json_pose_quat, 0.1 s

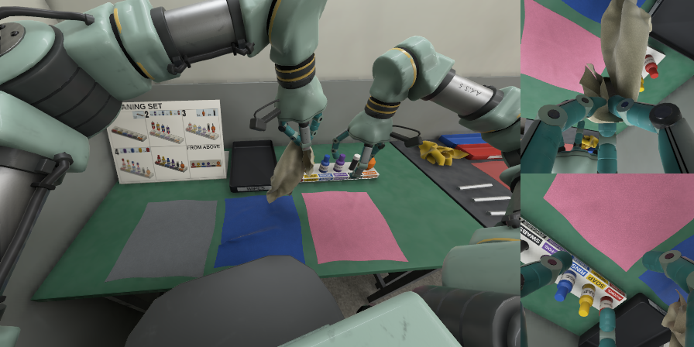R 391 -391 190, 5 -1 -100, 3 100 -1, 76, tips 0 -46 147, 40 23 147, -40 23 147. L 401 -223 286, 12 -33 -94, 73 67 -14, 1, tips 0 9 146, 6 -5 145, -8 -4 144. Base. Head -17 43. Camera 104 -28 506, 70 -21 -68, -30 -96 0
{"right": {"position": [0.391, -0.391, 0.190], "rotation": [0.025, 0.015, 1.000, -0.007], "gripper": 0.076, "thumb": [0.000, -0.046, 0.147], "index": [0.040, 0.023, 0.147], "middle": [-0.040, 0.023, 0.147]}, "left": {"position": [0.401, -0.223, 0.286], "rotation": [0.123, 0.386, 0.905, -0.128], "gripper": 0.001, "thumb": [0.000, 0.009, 0.146], "index": [0.006, -0.005, 0.145], "middle": [-0.008, -0.004, 0.144]}, "base": [0.000, 0.000, 0.000], "head": [-0.300, 0.750]}

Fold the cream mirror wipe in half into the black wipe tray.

{"right": {"position": [0.393, -0.391, 0.190]}, "left": {"position": [0.402, -0.223, 0.286], "gripper": 0.000, "thumb": [0.000, -0.001, 0.140], "index": [-0.006, 0.003, 0.137], "middle": [0.002, 0.002, 0.138]}, "head": [-0.302, 0.750]}
